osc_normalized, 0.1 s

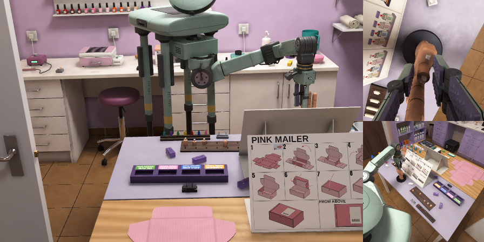R 773 139 199, 0 0 -100, -98 22 0, 27. Base. Camera 1973 -1147 830, -80 47 -38, 52 86 -4

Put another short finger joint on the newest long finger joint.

[0.000, 0.000, 0.042, 0.000, 0.000, 0.000, 0.56, 0.000, 0.000, 0.000]
